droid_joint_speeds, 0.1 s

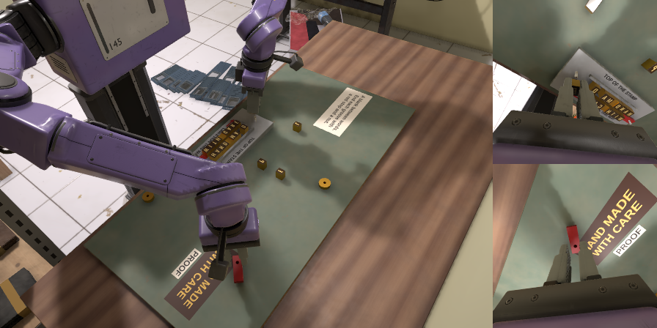R joints 104 29 54 69 -44 -81 -80, 616 -228 55, 0 0 -100, -72 -70 0, 18. L joints 114 36 59 117 -50 -78 -58, 396 97 82, -11 -5 -99, 49 -87 -1, 13. Torso joints 713. Camera 871 -423 687, -46 46 -76, 76 64 -8

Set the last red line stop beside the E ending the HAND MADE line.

[0.01, 0.00, 0.00, 0.01, 0.00, 0.00, 0.01, 0.81, -0.16, -0.15, 0.10, -0.19, 0.10, -0.18, -0.71, 0.94, 0.000]
